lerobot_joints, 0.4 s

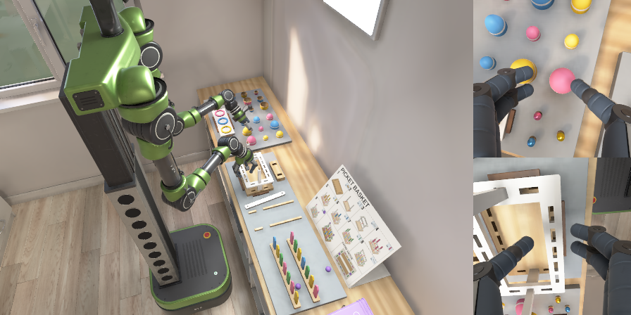R joints -44 -3 96 152 63 50, 415 38 890, 0 4 -100, -100 -1 0, 43, tips 0 -30 145, 12 29 146, -12 29 147. L joints 27 0 92 40 -82 57, 530 367 904, 45 18 -88, 16 -98 -12, 43, tips 0 31 145, 12 -30 146, -12 -29 146. Torso joints 769. Base. Camera 178 -983 2070, 13 69 -71, 96 -26 -7
{"right_j1.pos": -43.6, "right_j2.pos": -2.9, "right_j3.pos": 95.7, "right_j4.pos": 151.8, "right_j5.pos": 63.2, "right_j6.pos": 50.3, "right_grip.pos": 34, "right_thumb_x.pos": 0.0, "right_thumb_y.pos": -30.5, "right_thumb_z.pos": 145.5, "right_index_x.pos": 11.5, "right_index_y.pos": 29.5, "right_index_z.pos": 146.4, "right_middle_x.pos": -11.5, "right_middle_y.pos": 29.5, "right_middle_z.pos": 146.6, "left_j1.pos": 27.3, "left_j2.pos": -0.3, "left_j3.pos": 92.1, "left_j4.pos": 40.3, "left_j5.pos": -81.5, "left_j6.pos": 57.4, "left_grip.pos": 34, "left_thumb_x.pos": 0.0, "left_thumb_y.pos": 30.9, "left_thumb_z.pos": 145.3, "left_index_x.pos": 11.5, "left_index_y.pos": -30.0, "left_index_z.pos": 146.3, "left_middle_x.pos": -11.5, "left_middle_y.pos": -29.3, "left_middle_z.pos": 146.1, "t1.pos": 768.9, "forward.pos": 0.0, "left.pos": 0.0, "turn_left.pos": 0.0}

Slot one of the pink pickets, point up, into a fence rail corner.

{"right_j1.pos": -45.2, "right_j2.pos": -19.3, "right_j3.pos": 114.3, "right_j4.pos": 129.9, "right_j5.pos": 45.2, "right_j6.pos": 66.1, "right_grip.pos": 35, "right_thumb_x.pos": 0.0, "right_thumb_y.pos": -31.5, "right_thumb_z.pos": 145.4, "right_index_x.pos": 11.5, "right_index_y.pos": 30.4, "right_index_z.pos": 146.4, "right_middle_x.pos": -11.5, "right_middle_y.pos": 30.4, "right_middle_z.pos": 146.5, "left_j1.pos": 27.3, "left_j2.pos": -0.3, "left_j3.pos": 92.2, "left_j4.pos": 40.2, "left_j5.pos": -81.5, "left_j6.pos": 57.5, "left_grip.pos": 35, "left_thumb_x.pos": 0.0, "left_thumb_y.pos": 31.2, "left_thumb_z.pos": 145.0, "left_index_x.pos": 11.5, "left_index_y.pos": -30.4, "left_index_z.pos": 146.3, "left_middle_x.pos": -11.5, "left_middle_y.pos": -29.4, "left_middle_z.pos": 146.1, "t1.pos": 768.9, "forward.pos": 0.1, "left.pos": 0.1, "turn_left.pos": 0.0}
